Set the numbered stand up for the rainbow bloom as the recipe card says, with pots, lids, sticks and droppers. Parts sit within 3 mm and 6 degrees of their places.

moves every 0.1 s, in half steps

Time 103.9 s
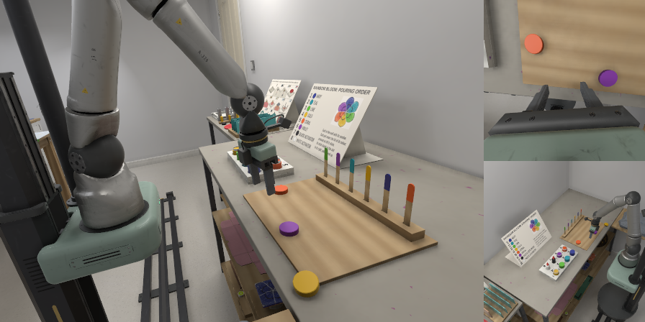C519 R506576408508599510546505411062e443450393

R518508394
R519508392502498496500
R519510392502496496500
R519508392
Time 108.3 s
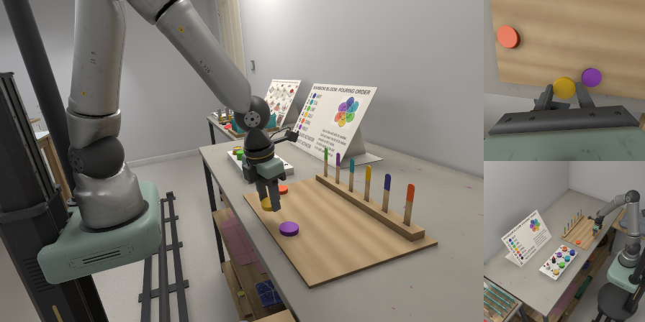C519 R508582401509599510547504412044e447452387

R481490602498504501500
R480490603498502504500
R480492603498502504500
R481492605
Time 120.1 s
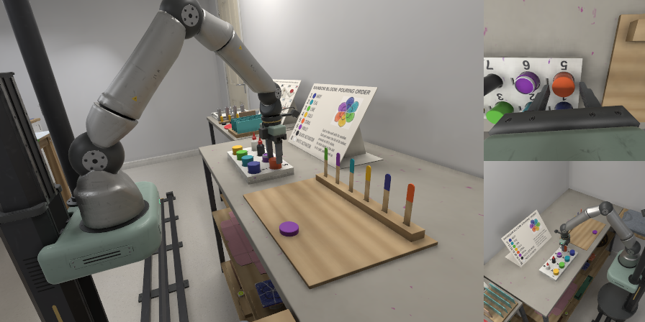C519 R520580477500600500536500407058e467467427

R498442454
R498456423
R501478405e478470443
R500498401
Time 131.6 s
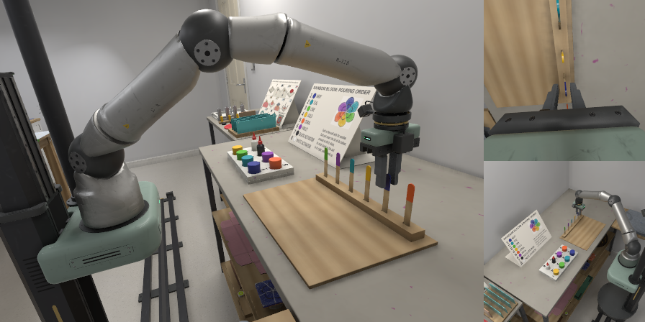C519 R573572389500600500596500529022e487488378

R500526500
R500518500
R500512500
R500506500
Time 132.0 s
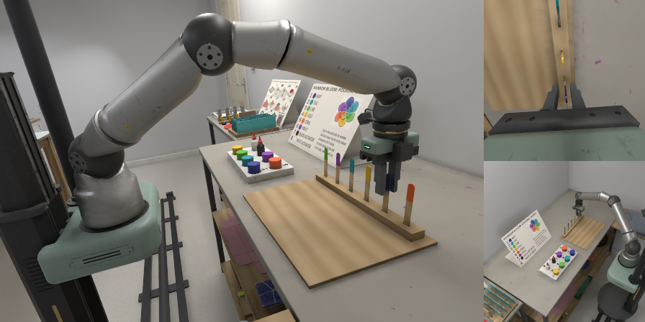C519 R573576389500600500596500529022e488490377

hold
hold
R500498500500500500478
hold
R500500500
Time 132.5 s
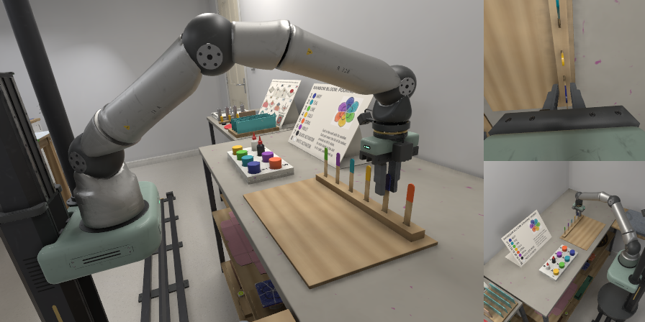C519 R573576389500600500596500529022e488489377

hold
hold
hold
hold
hold
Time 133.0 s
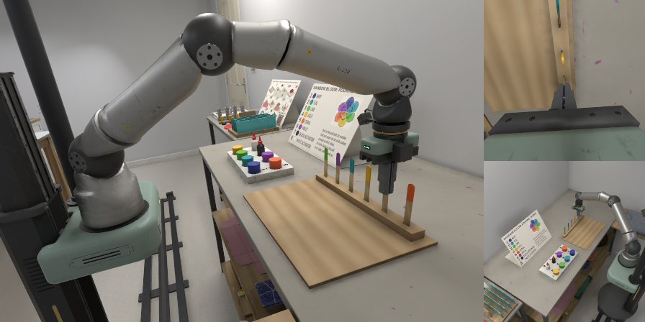C519 R573576389500600500596500529002e488490377

R500472500
R495444504500502500500
R478432524500512500500
R461440546500524500500
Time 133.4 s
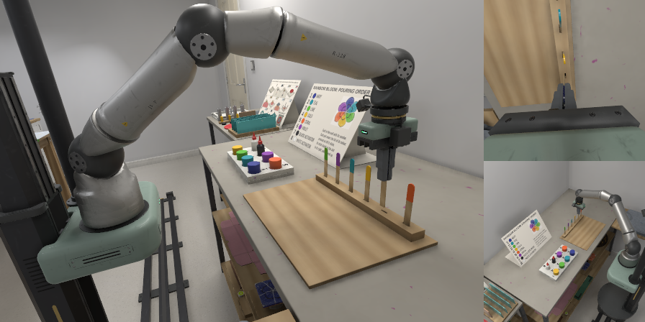C519 R571566391500600500597500526002e485484379

R449456564500532500500
R441474570501536502500e461450525
R438486573501536502500
R437488574500536500500
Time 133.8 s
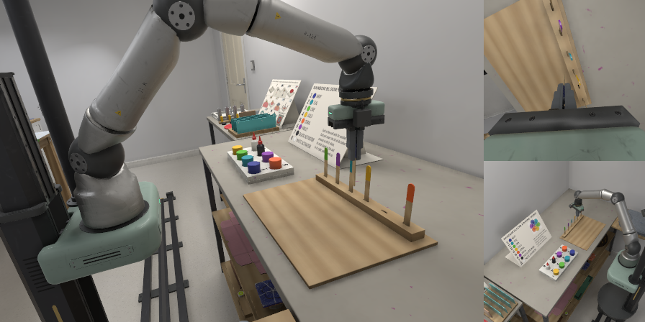C519 R559559406500600500600500500002e476472385

R438488576500538500500
R438488576501538502500
R438488573501536502500
R438490573500536503500
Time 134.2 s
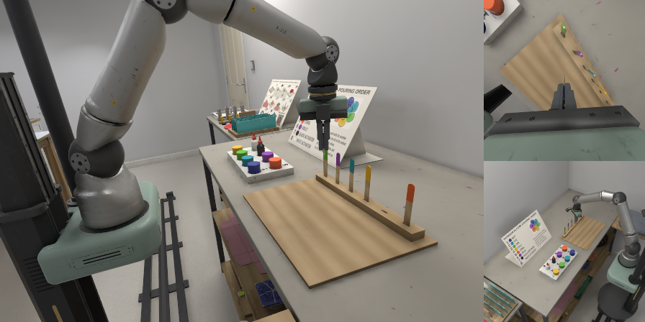C519 R546556422501600500596500472002e467463394

R440490574500538503500
R440488574500538500500
R438488573500536500500
R438488573500536500500
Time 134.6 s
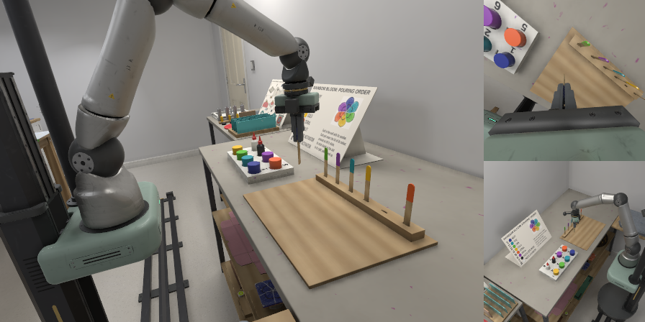C519 R533554439500600500584500446002e459457402

R438490576500538500500
R437490574501538502500
R438490573501536502500
R441492573500536500500
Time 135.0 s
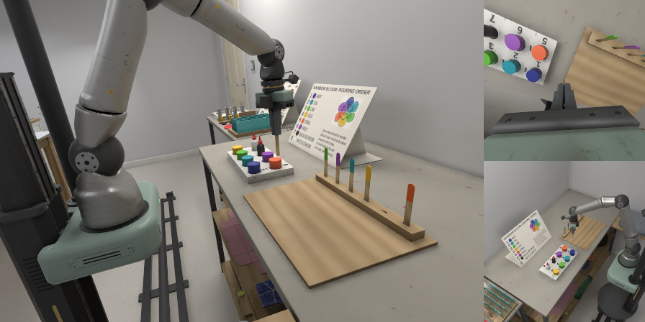C519 R519552455500600500565500424002e452454409

R438498576500538500500
R438506576501538502500
R438522573501536502500
R443538569500534500500
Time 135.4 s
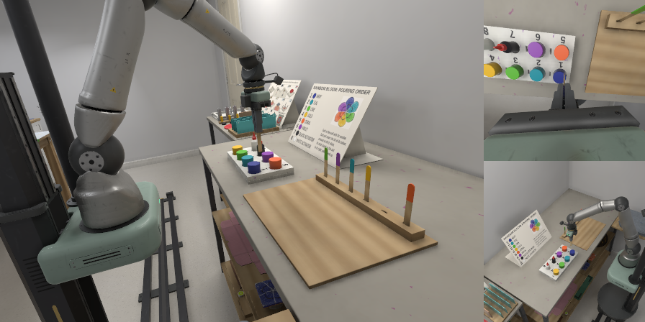C519 R506554472500600500541500409002e448453416

R456556553500528500500e517514530
R470568536500518500500
R484558519501510502500
R492540509
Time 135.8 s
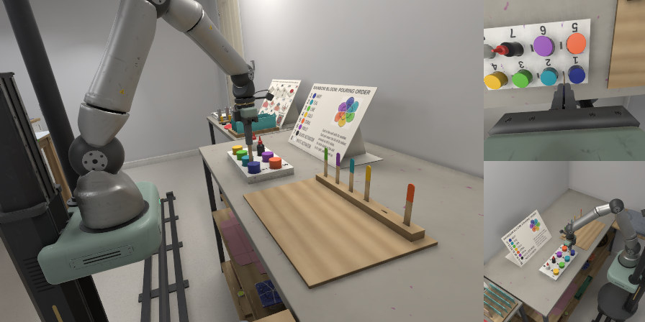C519 R499566481499600500527500404002e452456423

R500522500
hold
hold
hold
hold
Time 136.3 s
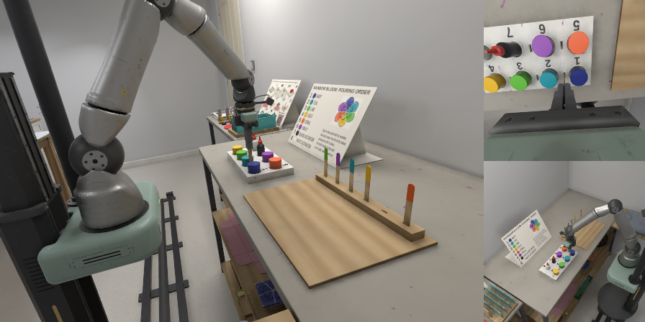C519 R499569481499600500527500404002e454457423

R498506501497500497500
R498514504495500497500
R498520504496500498500
R500522503
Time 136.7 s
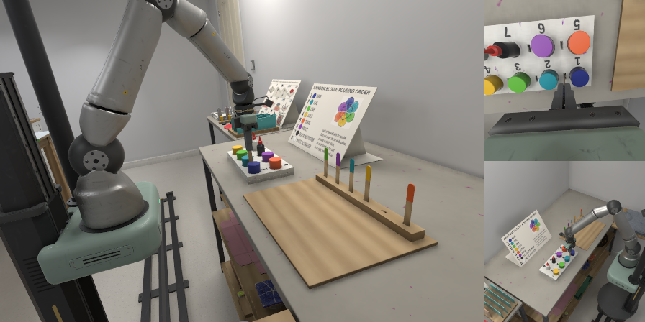C519 R498571482501600497527497404002e454458426

R500524503
R500520503
R498512504
hold
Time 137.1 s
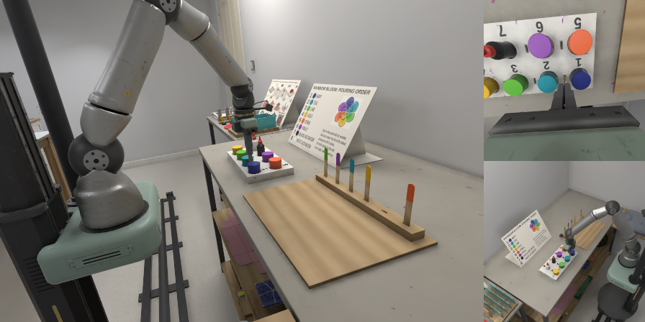C519 R498575482501600497526497404002e456459427

R500508503
hold
R500500500500500500500
hold
hold
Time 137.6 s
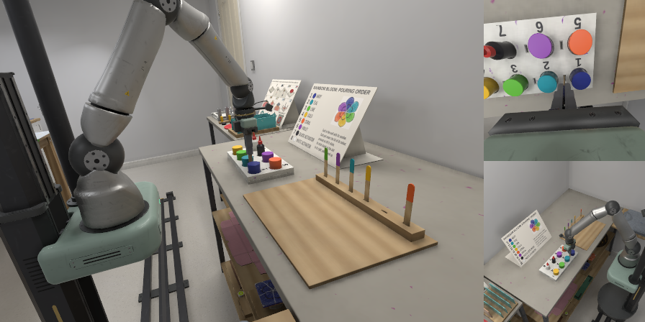C519 R498575482501600496526496404002e455459427

hold
R501500502500500500518
hold
hold
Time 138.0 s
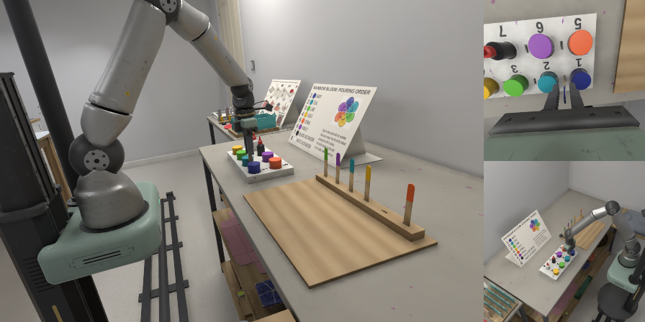C519 R498575482501600496526496404020e456459427

hold
hold
R498478501503500500500
R498448501
R505420496501498502500
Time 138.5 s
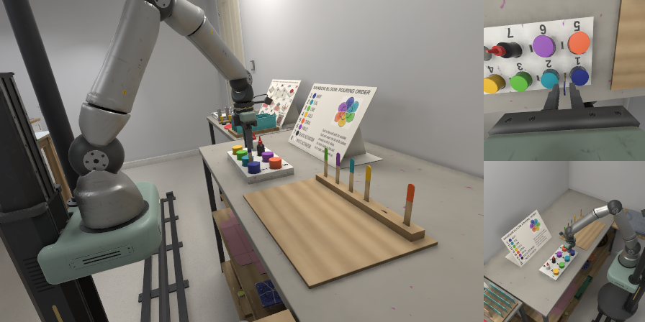C519 R498567482501600498527497404020e453457425

R512406490498492501503
R526414475500482500500
R542432460500470500500
R554456449500464503500
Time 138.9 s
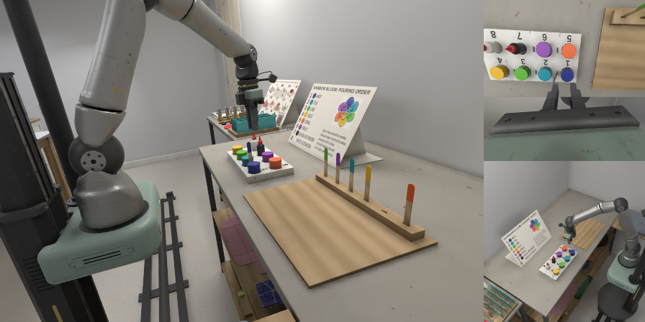C519 R505550475501600498543498410023e447453418

R556476448500462503500
R554490449500462500500
R554496446500464500500
R554500446498464501500
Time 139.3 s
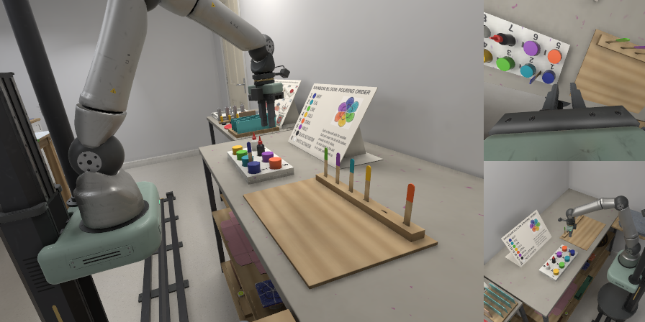C519 R517547463501600498566498425023e451454413

R556504448500462500500
R556506448500462500500
R556506448500462500500
R554506449500462500500
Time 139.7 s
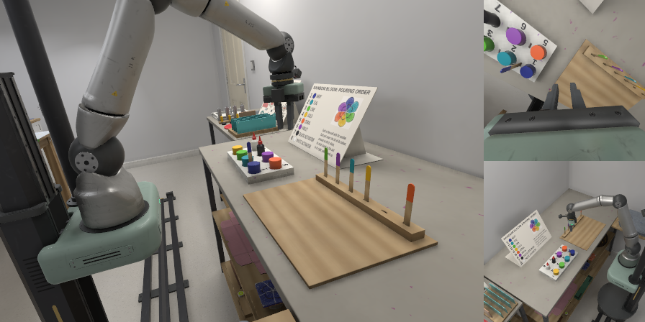C519 R529549452501600499585499448023e457456408

R553506448500462500500
R556506448500464500500
R556506448500464500500
R556506448500462500500e537524466
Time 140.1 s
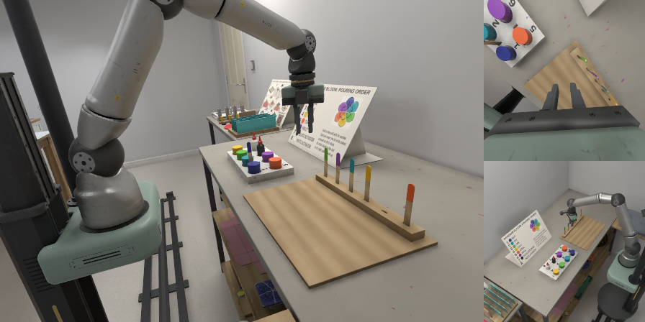C519 R541550440501600499597499474023e464460403

R554506449500462500500
R556506448500464500500
R554504449500462500500
R554508446500462500500
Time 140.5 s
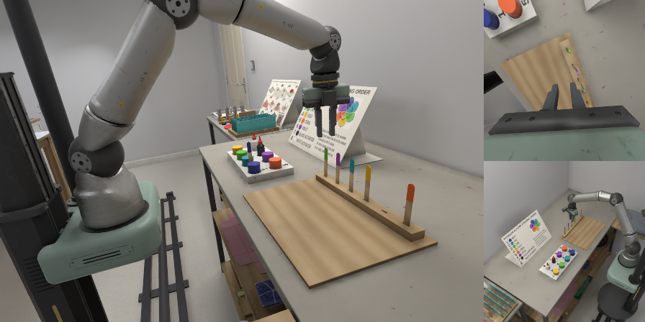C519 R553551428500600500600500503023e472467396

R553514448500464500500
R549526453500466500500
R543538458500470500500
R531542471500480500500
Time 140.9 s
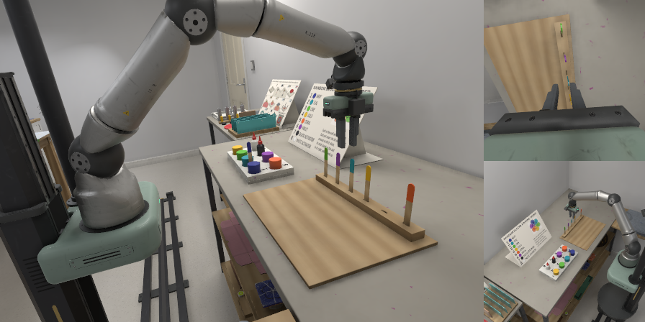C519 R563557418500600500596500527023e480475391

R515538487500490500500
R505524496
hold
hold
hold
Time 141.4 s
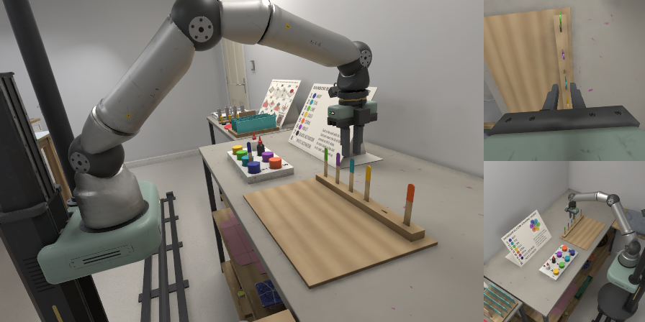C519 R564562417500600500596500529023e482478390

hold
R500520500
R502540499
R502548499
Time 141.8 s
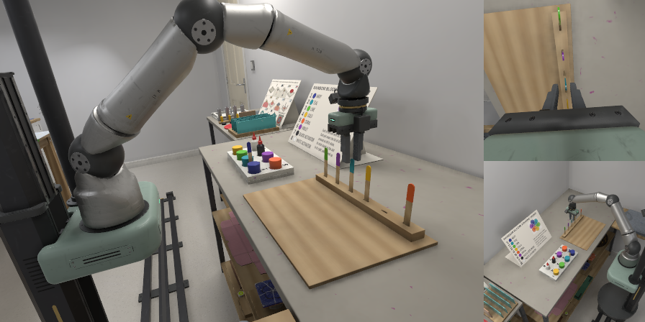C519 R565567417500600500596500529023e483479389

R501546502
R501536502
R502526499
R500518497
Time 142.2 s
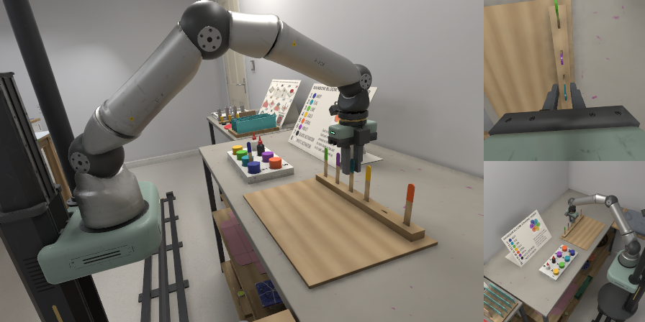C519 R565574417500600500596500529023e485482389

R500512500
R500506500
hold
R499500498500500500477
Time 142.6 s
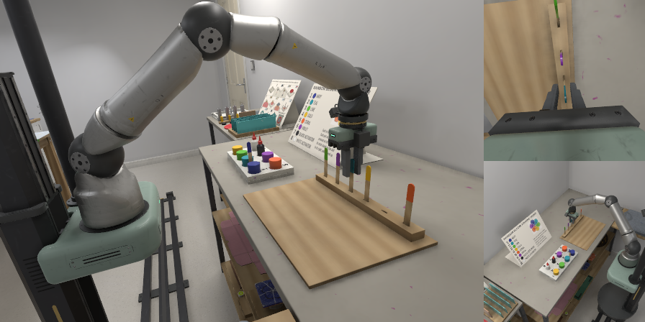C519 R565576417500600500596500529020e486483389

hold
R500500500
hold
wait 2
R500472500
